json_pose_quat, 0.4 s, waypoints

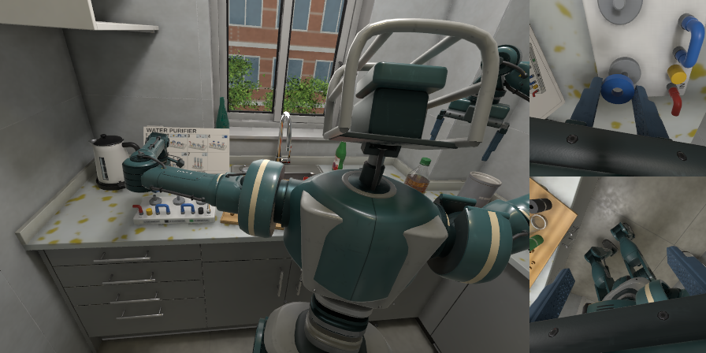R 281 -249 460, 0 0 -100, -48 -88 0, 110. L 320 711 109, -1 17 -98, -100 -5 0, 37. Base. Camera -428 116 686, 85 17 -50, 24 -97 7
{"right": {"position": [0.281, -0.249, 0.460], "rotation": [0.002, -0.969, 0.247, -0.002], "gripper": 0.110}, "left": {"position": [0.320, 0.711, 0.109], "rotation": [0.059, -0.720, 0.688, 0.064], "gripper": 0.037}, "base": [0.000, 0.000, 0.000]}

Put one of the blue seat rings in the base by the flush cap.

{"right": {"position": [0.281, -0.249, 0.459]}, "left": {"position": [0.307, 0.723, 0.095], "rotation": [0.060, -0.720, 0.688, 0.065], "gripper": 0.024}}
